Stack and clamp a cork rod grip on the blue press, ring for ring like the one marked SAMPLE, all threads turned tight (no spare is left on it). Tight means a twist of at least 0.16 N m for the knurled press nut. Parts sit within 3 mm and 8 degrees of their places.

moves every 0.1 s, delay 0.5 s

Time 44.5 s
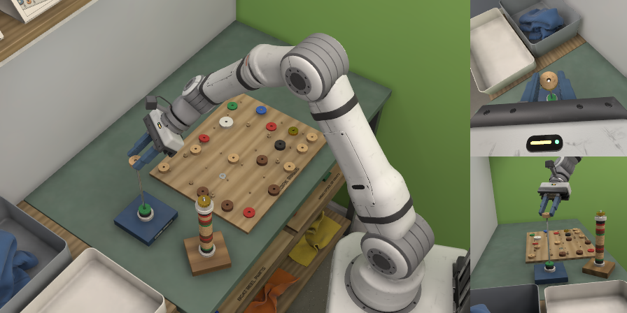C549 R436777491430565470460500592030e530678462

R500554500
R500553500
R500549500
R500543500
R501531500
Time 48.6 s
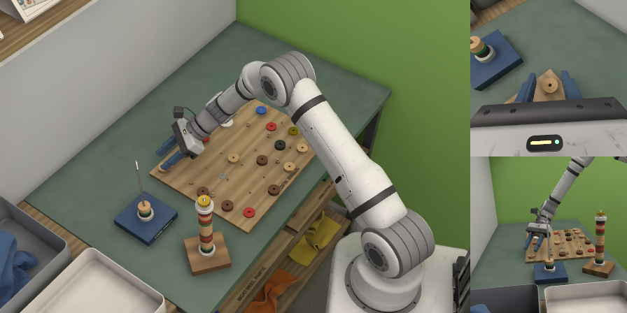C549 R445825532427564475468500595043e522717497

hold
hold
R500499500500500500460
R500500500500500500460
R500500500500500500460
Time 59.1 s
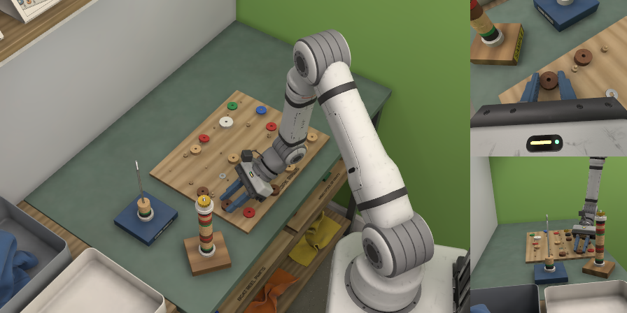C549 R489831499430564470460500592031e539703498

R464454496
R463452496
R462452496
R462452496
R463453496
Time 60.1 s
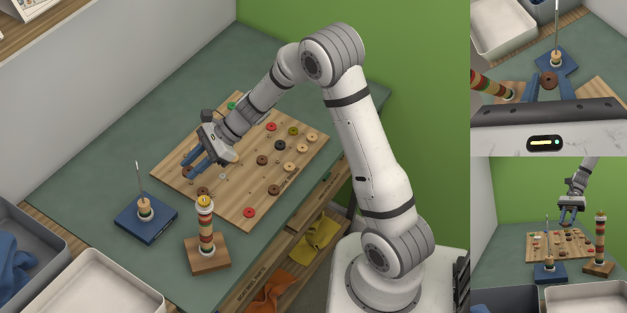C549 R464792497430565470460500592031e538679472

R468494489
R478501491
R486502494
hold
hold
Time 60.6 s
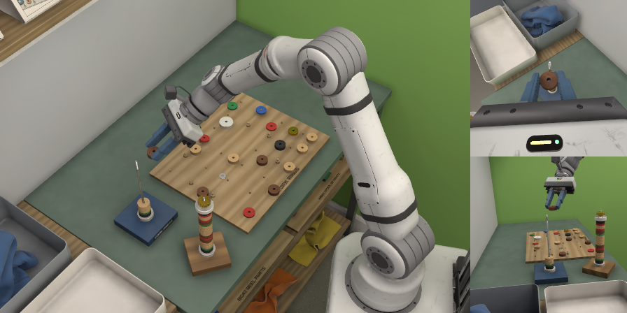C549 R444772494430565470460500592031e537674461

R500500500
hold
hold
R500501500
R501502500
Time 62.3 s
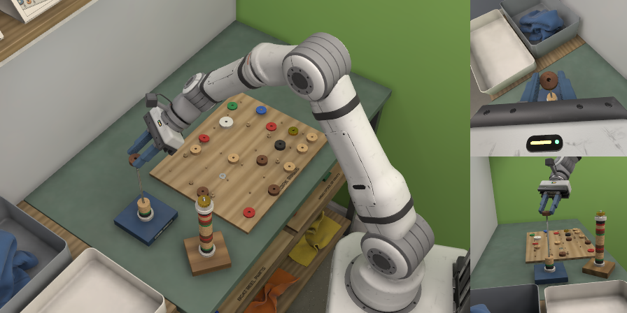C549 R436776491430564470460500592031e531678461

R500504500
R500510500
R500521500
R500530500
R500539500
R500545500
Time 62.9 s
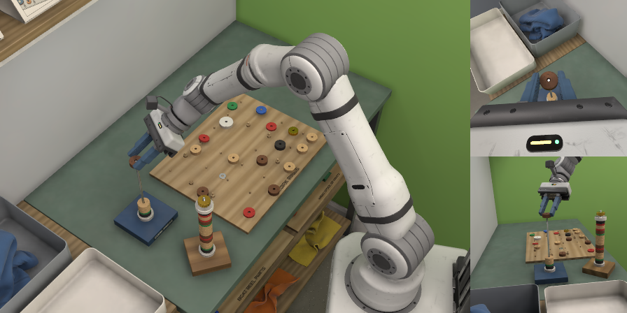C549 R436777491430564470460500592031e530678462

R501548500
R501547500
R501542500
R500536500
R500526500
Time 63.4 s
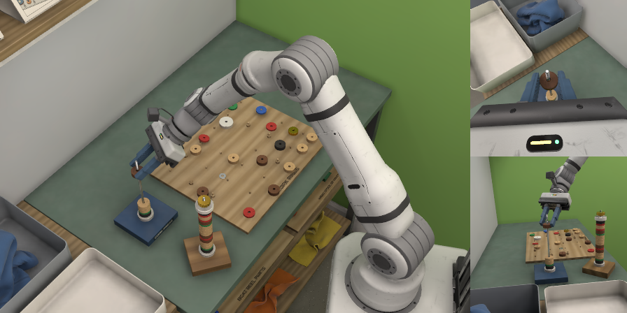C549 R436789491430564470460500592031e525683466

R500516500500500500512
R501507500
R501503500
hold
hold
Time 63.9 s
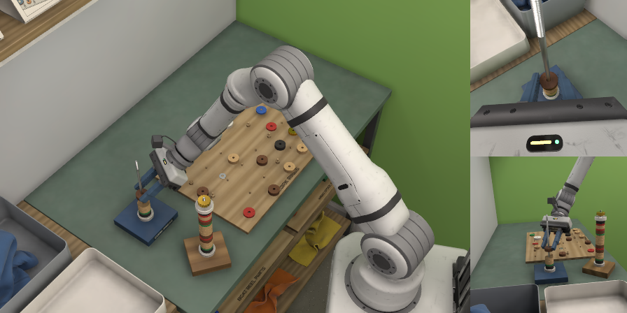C549 R436811491430564470460500592031e516696474

R500500500
hold
hold
hold
hold
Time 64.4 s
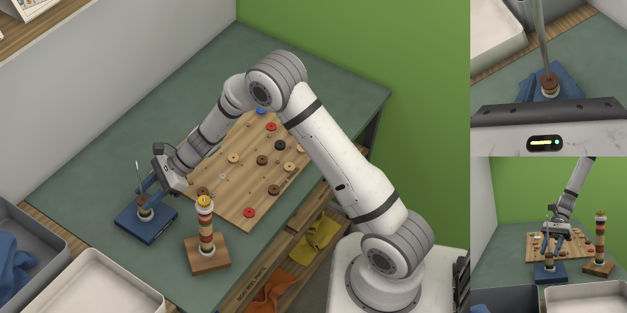C549 R436815491430564470460500592043e515699475

R504499502
R508499504
R516498507
R524499509
R535500509
R544502508
R551506505
R554509502
R555511500
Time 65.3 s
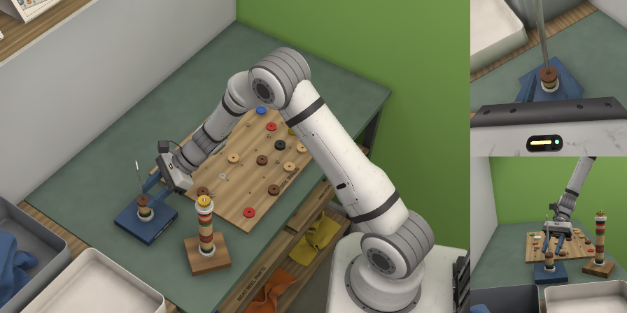C549 R440815493430564470460500592043e516698476

R556511499
R556511499
R556510499500500499500
R553510499
R549509499
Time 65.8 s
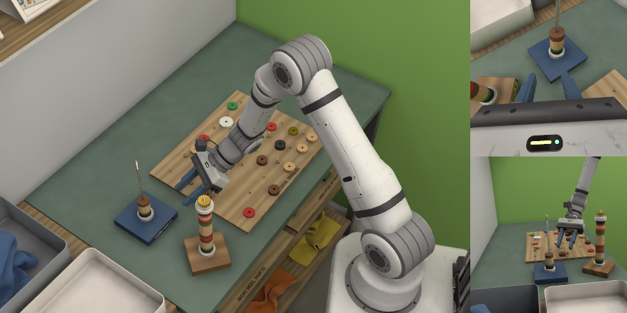C549 R464817495429564470461500592043e527694482

R541508499
R532506500
R521505500
R513503500
R506502500
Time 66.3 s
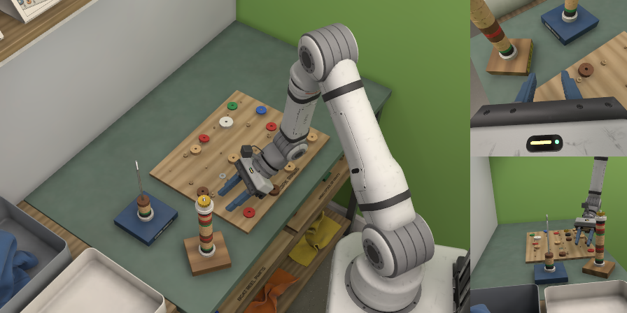C549 R491822494429564470461500592043e540694491

hold
R500500500
hold
hold
R500503500
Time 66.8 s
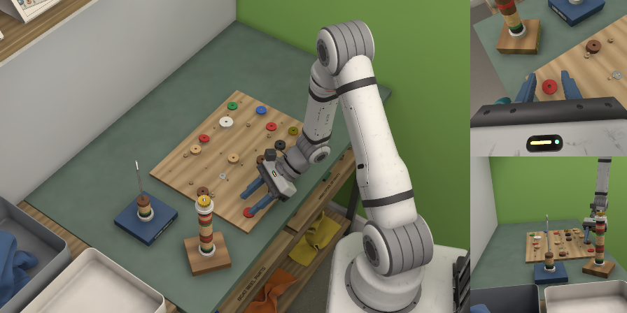C549 R503825494429564470461500592043e550695496

R500508500
R499513500
R499516499
R500514499
R500511500
hold
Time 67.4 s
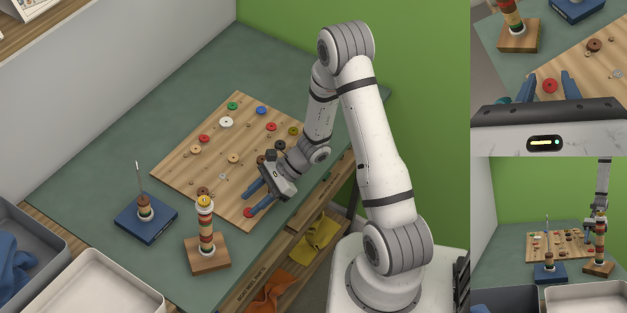C549 R504826494430564470461500592043e550695496

R500502500
hold
R500500500500500500460
R500500500500500500460
R500500500500500500460
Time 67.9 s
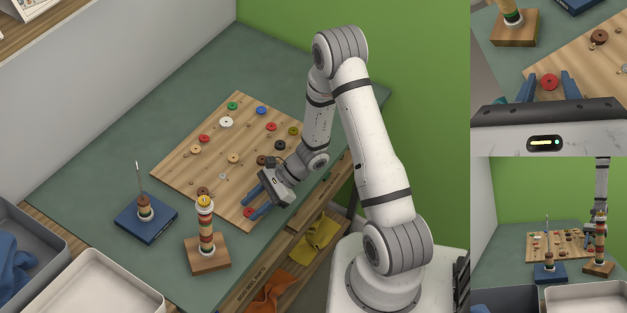C549 R503832494430564470461500592043e548701500

hold
hold
hold
R500497500
R500493500
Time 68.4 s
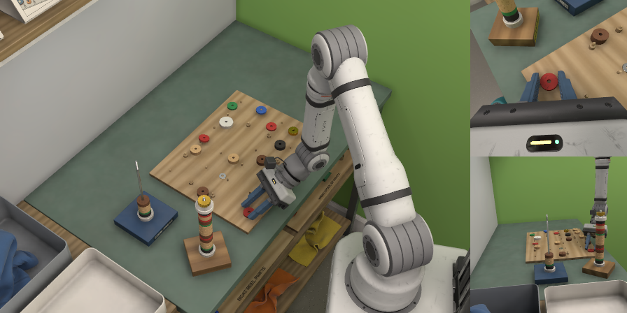C549 R503832494430564470461500592031e548702501

R499486500
R497478500
R490470500
R479464500
R467461500
R460460500
R457459500
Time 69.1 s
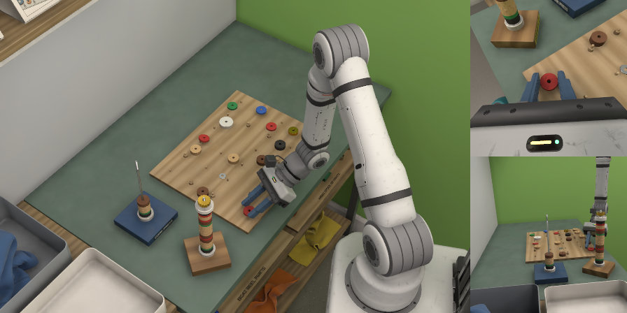C549 R503830494430564470461500592031e549700499

R457459500
R457459500
R457459501
R457458501
R457458500500500501500
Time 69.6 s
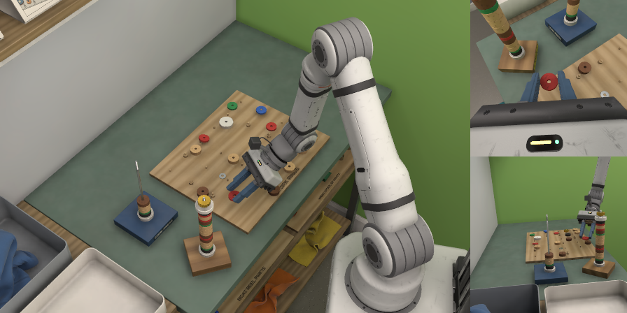C549 R492812494430565470461500592031e545686485

R457459500
R457459500
R457463499
R456470496
R458481493
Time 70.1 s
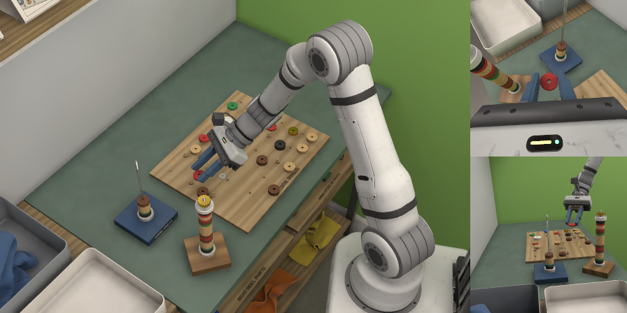C549 R470792495430565470460500592031e541677470

R464493490
R474500490
R483503493
R491501497
R497501499
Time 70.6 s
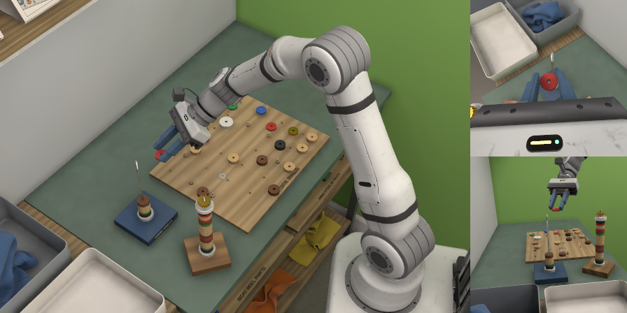C549 R448774494430565470460500592031e538674461

hold
hold
hold
hold
R500502500
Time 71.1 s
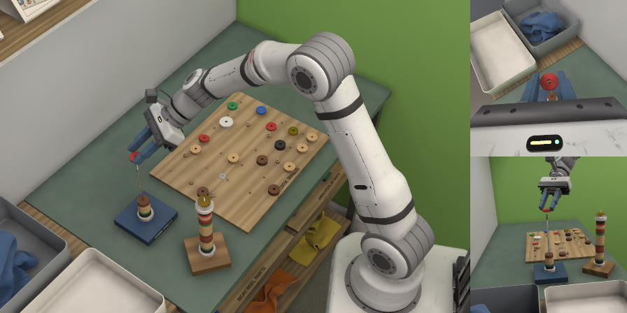C549 R436772491430565470460500592031e532676460

R500504500
R500505500
R500504500
R500504500
R500504500
R500505500
R500504500
hold
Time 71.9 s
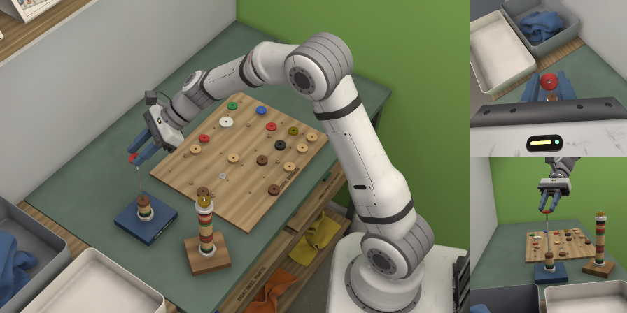C549 R436774491430565470460500592031e531677461

R500501500
hold
hold
hold
R501504500
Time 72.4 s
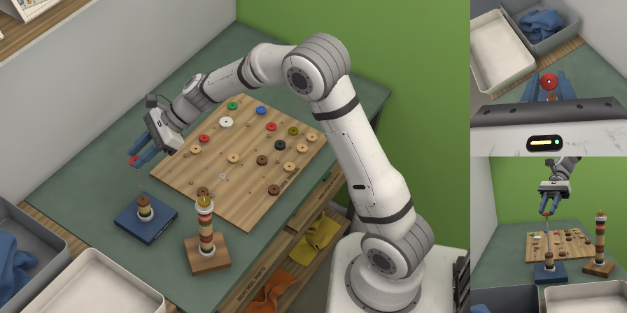C549 R436776491430565470460500592031e530678461

R501509500
R500519500
R500528500
R500537500
R500543500
R501546500
R501545500
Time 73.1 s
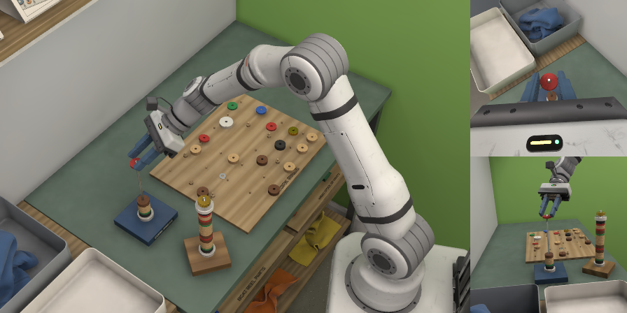C549 R436779491430564470460500592031e530678462

R501540500
R500534500
R500524500
R500515500500500500512
R500507500
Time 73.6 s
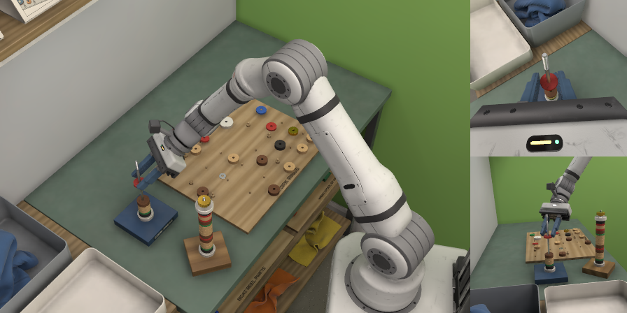C549 R436799491430564470460500592031e522687469

hold
hold
hold
hold
hold
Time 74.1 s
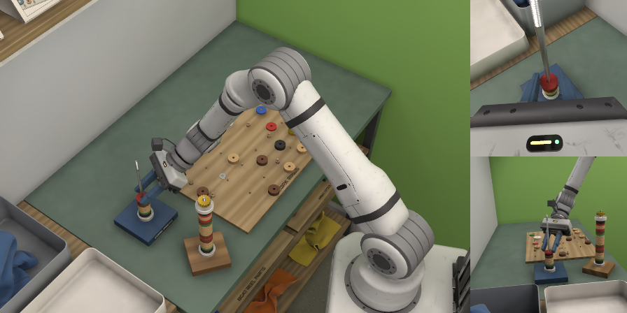C549 R436812490430564470460500592031e516696474

R504500501
R508499503
R515499507
R522499511
R531503515500501500500
R537507519500503500500
R542515523500506500500
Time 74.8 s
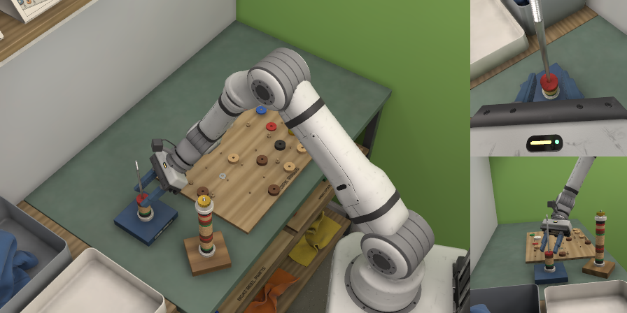C549 R436812491430564470460500592042e516696474

R543520525500507500500
R541522524500508499500
R537520522500507499500
R531516518500506500500
R524513515500505500500
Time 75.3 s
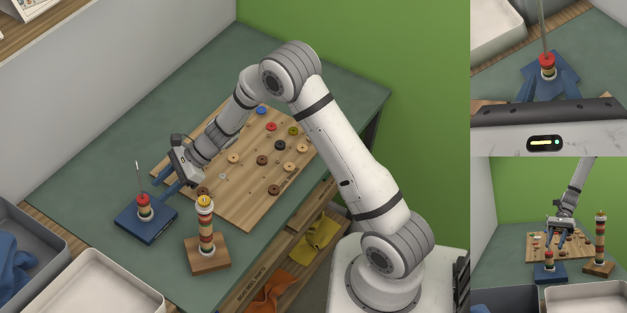C549 R448813496429564471462500593042e522695479

R516509510
R510505506
R505502503500501500500
R502501501
hold
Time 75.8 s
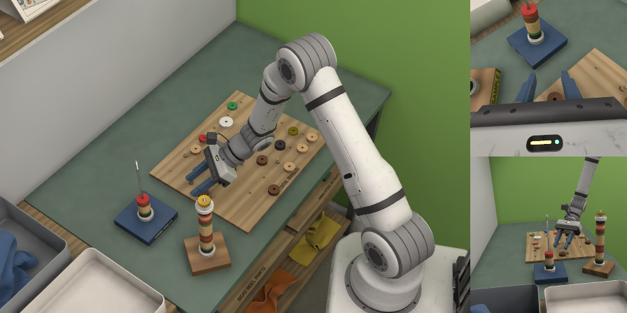C549 R468822507426564480474500596042e531699489

hold
hold
R500503500
R500507500
R500513500
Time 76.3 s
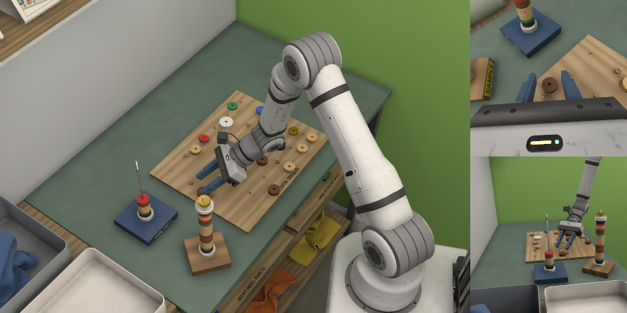C549 R473825511425564482477500597042e533700492

R500515500
R500514500
R500510500
R500505500
hold
R500500500
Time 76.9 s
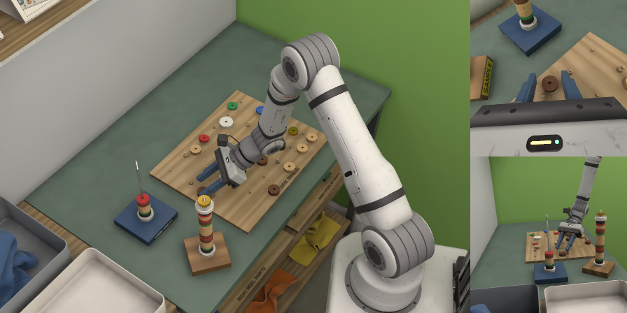C549 R473828510425564482477500597042e532702494

R500500500500500500460
R500500500500500500460
R500500500500500500460
R500500500500500500461
hold
hold
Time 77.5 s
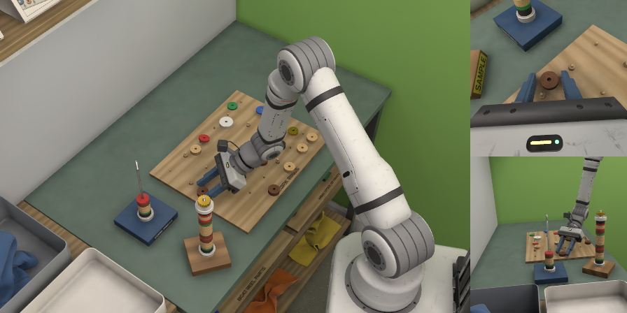C549 R473832510425564482477500597042e531706496

R500499500
R500496500
R500491500
R499483500
R498475499
R493466495500498500500
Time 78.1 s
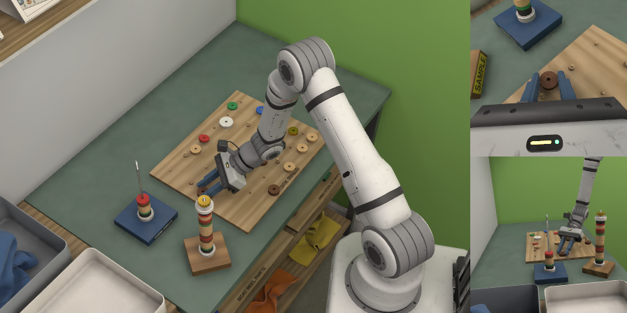C549 R473832510425564482477500597030e531706496

R487459491500497500500
R481454488500496500500
R478452487500496500500
R476450486500495500500
R476450486500495500500
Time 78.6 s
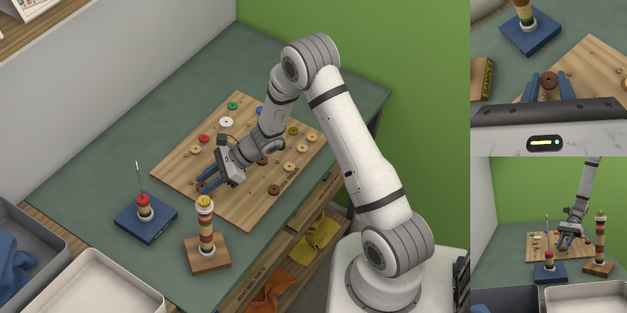C549 R472825510425564482477500597030e533701493

R476450485500495501500
R476451485500495501500
R476450485500495500500
R476452485499496500500
R472459484499496500500
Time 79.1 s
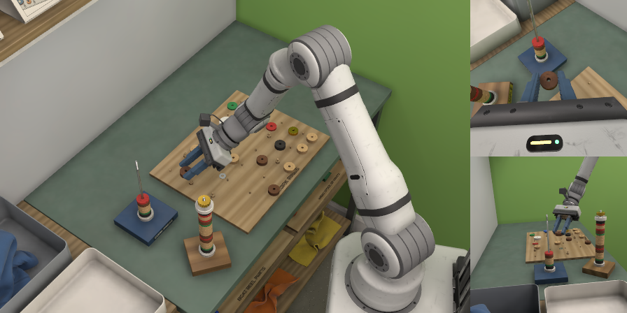C549 R462801504427565477470500595030e534686479

R469470484500496501500
R469485485
R473496487
R481501491
R488502495
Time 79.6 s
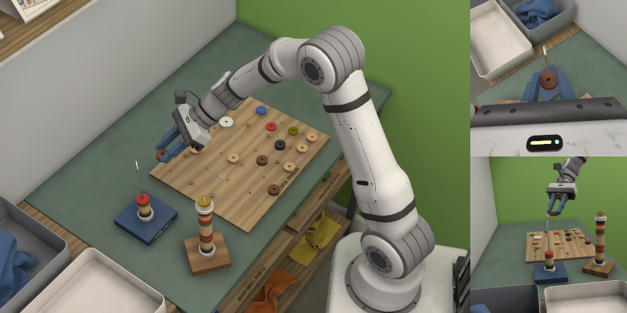C549 R450777497429565471463500593030e537676465

R495501498
hold
hold
hold
R500501500
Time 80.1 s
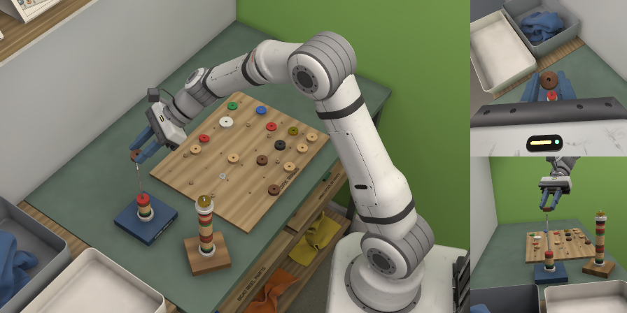C549 R437772491430564470460500592030e533676460

R501503500
R501505500
R501505500
R500505500
R500504500
R500504500
R500504500
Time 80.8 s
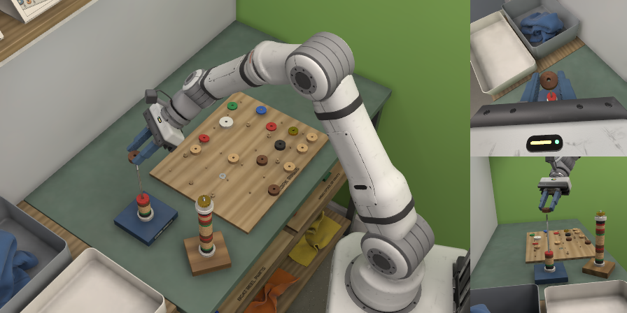C549 R436773491430564470460500592030e532676460

R500505500
R500505500
R500504500
hold
hold
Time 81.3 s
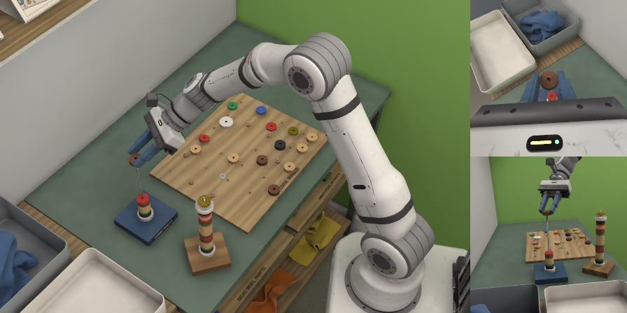C549 R436775491430564470460500592030e531677461

hold
R500505500
R500512501
R500525501
R500536500
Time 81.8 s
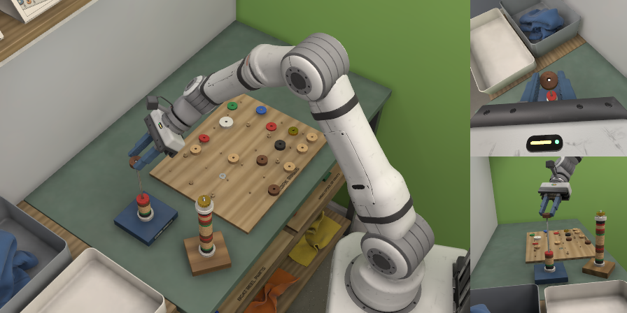C549 R436777491430564470460500592030e530678462

R501546500
R500550500
R501548500
R501543500
R501531500
R501520500500500499512
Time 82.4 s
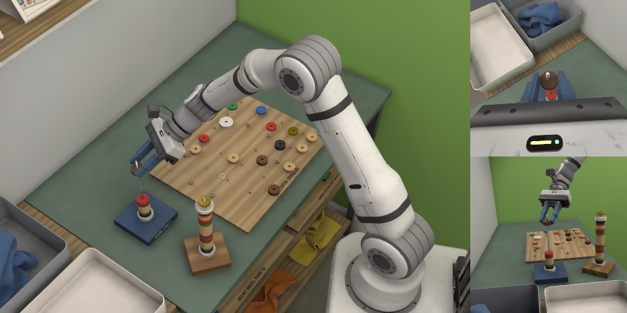C549 R436786491430564469460500592030e526682465

R500509500
R500503500
hold
R500500500
hold
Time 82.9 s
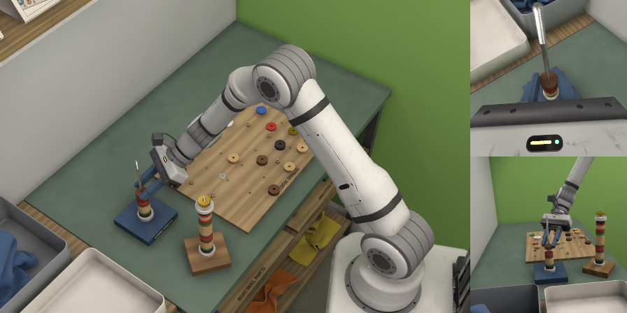C549 R436808491430564469460500592030e518694473

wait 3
R504499502
R508499504
R516499508
R522499513
R527501523
R528505533
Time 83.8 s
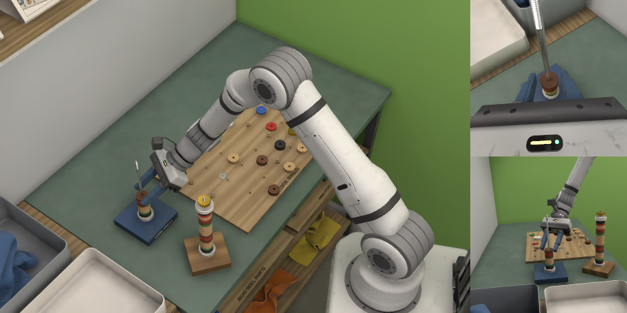C549 R436811491430565469460500592042e517696474

R525510543
R521514549
R519515552
R519516552
R519515552
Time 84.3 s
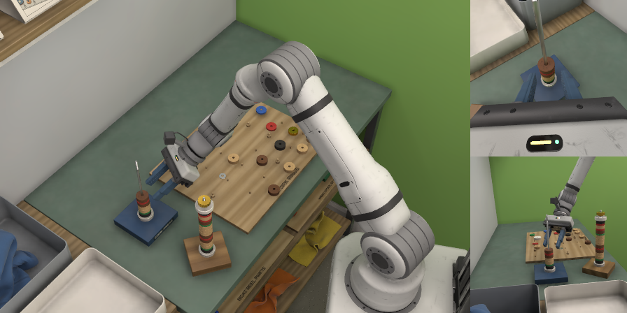C549 R444810496430564469460500592042e521694477

R518515551
R517514549
R516513545
R514511538
R511509529
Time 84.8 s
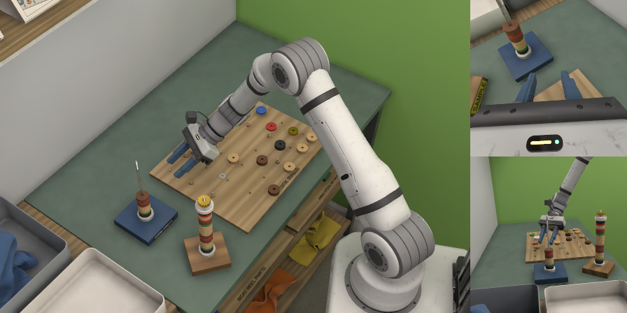C549 R456817520430564469460500592042e528704492

R508506519
R505503513
hold
R500500502
hold
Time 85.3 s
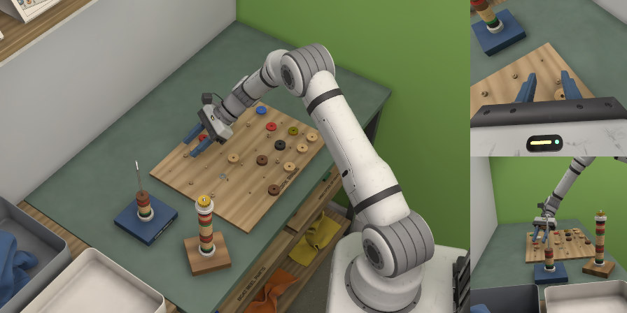C549 R464824543430564469460500592042e534717504

hold
R500503500
R500507500
R500513500
R500515500
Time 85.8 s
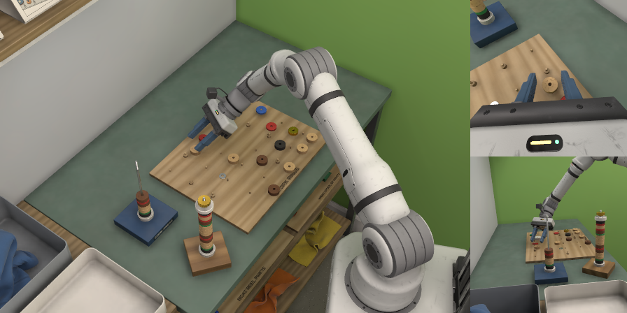C549 R467826549430565469460500592042e535722507

R500514500
R500510500
R501506500
hold
hold
R500500500500501500460
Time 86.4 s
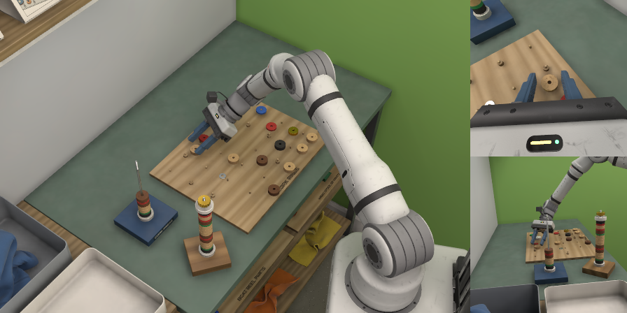C549 R467830549430564469460500592042e535725508

R500500500500501500460
R500500500500500500460
R500499500500500500466
hold
hold
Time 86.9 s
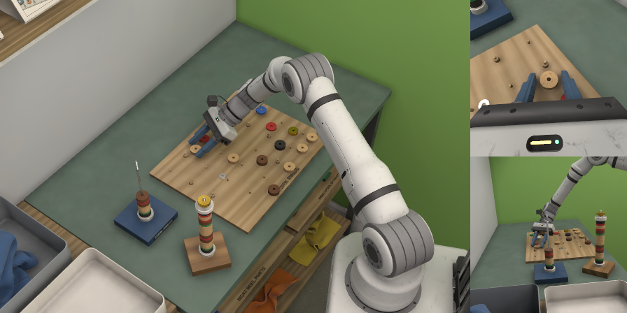C549 R467833549430564469460500592042e535727509

R500499500
R500496500
R500491499
R499482498
R498473495
R495466485
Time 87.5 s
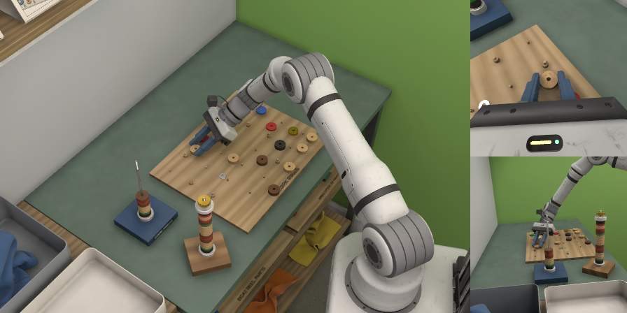C549 R467833549430564470461500592030e535727509

R491463474500499500500
R487460465
R486459462
R486459460
R486459460
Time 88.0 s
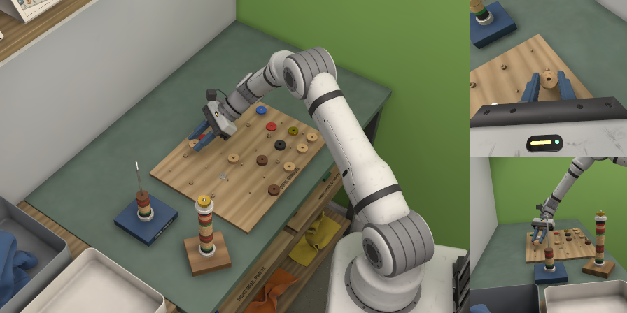C549 R466825547430564470461500592030e535721507

R485459459
R485459459
R485459460
R486459460
R486459460
